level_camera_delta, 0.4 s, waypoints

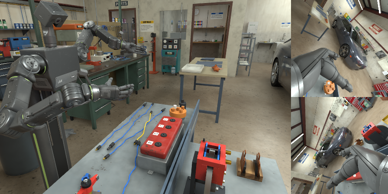R -106 209 741, 38 -11 92, 90 25 -35, 81, tips 13 -10 103, 18 89 104, 3 90 105, -11 90 102, -24 88 86. L -33 121 1330, 83 13 -55, -50 -28 -82, 81, tips 13 10 103, 18 -89 104, 3 -89 105, -11 -90 102, -24 -88 86. Base. Camera 647, -1 35 94, 100 2 0

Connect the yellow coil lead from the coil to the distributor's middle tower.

R501501499500500500500 L501500499500500500500 B540605473
